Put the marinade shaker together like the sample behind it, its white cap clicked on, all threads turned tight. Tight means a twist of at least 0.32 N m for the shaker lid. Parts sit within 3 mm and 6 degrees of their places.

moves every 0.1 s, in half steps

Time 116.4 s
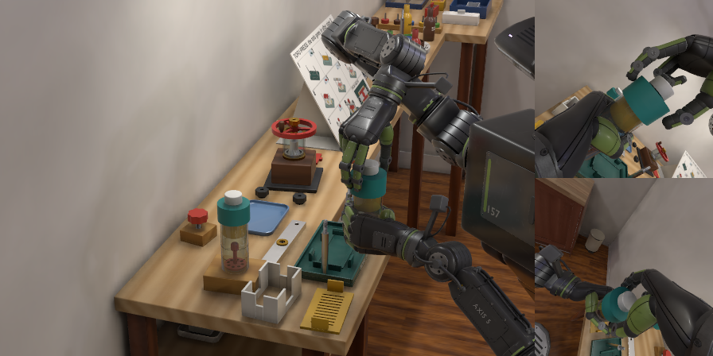C526 R544677611500600500431500428070t515504624i524589625m506590625r490540566l479539559e542639703 L541695621481495598598504519007t515473621i521446622m505456620r489452620l471435610e620735530

Rt500504500i500495500m500495500
Rt500504500i500495500m500495500
Rt500504500i500495500m500495500
Rt500499500i500501500m500500499
Rt501516499i499493500m500493499r500500499l500500499
Rt502534494i499484498m500484496r500500497l500500498
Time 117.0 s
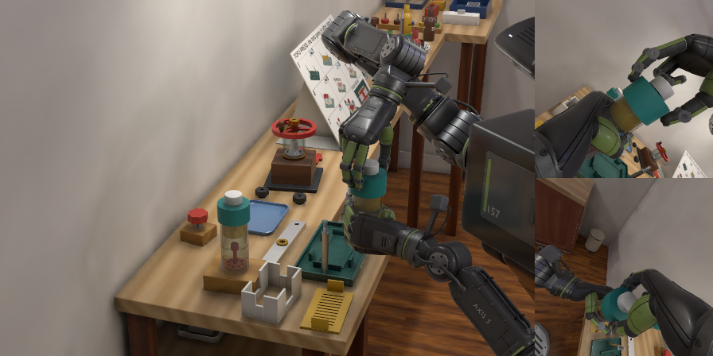C526 R544677611500600500431500428060t515509625i524584626m506584625r490540566l479539559e542639703 L541695621481496598598504519007t515474621i521446622m505456620r489452620l471435610e620735530

Rt504546487i498476496m499477494l501500497
Rr500500497
Rt505545486i498474495m499475493r500500497l501501497
Rr500500497
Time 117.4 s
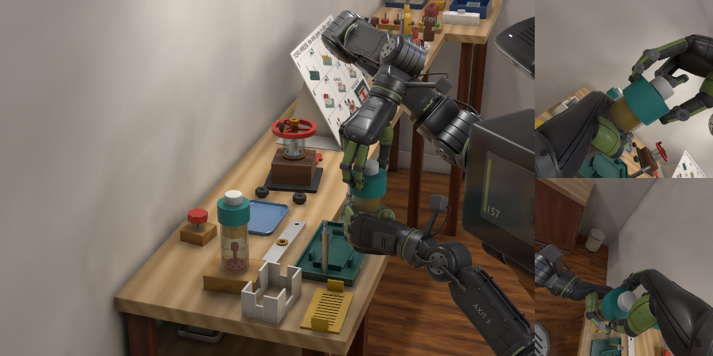C526 R544677611500600500431500428056t514512624i524583625m506583625r491540562l479540555e542639703 L541695621481495598598504519007t515474621i521446622m505456620r489452620l471435610e620735530

Rr500500497l500500498
Rt505545486r500500497l500500498
L502498500500500500500t499482495i499508497r500501499l500502500
Lt500501500i500501500r500500501l500499500
Rr499501498l500501499 Lt500502500i500498500m500498500r500498500l500498500
